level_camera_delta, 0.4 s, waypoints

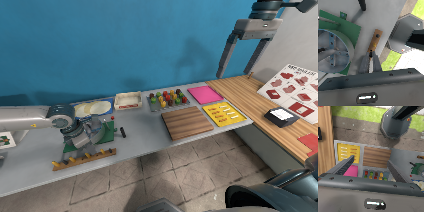R 301 182 407, 0 100 0, -96 0 -28, 128. L -338 530 252, 0 100 0, 72 0 -69, 12. Base. Camera 601, 0 67 75, 100 0 0

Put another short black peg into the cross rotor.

R500500500 L484436521500481500488 B500500500
